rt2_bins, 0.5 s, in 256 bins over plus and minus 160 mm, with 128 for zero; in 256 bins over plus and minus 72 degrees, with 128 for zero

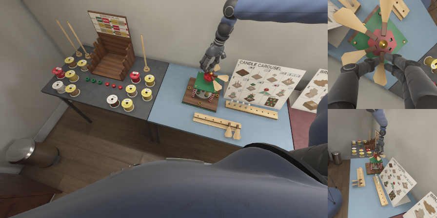R 772 -391 244, -7 11 -99, -25 96 12, 9, tips 0 -18 176, 15 13 178, -15 16 177. Base. Camera 123 -17 931, 48 -6 -88, -12 -99 0

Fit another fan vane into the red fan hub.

0 128 128 124 128 128 128 231 128 120 130 128 136 130 128 134 130 128 128 128
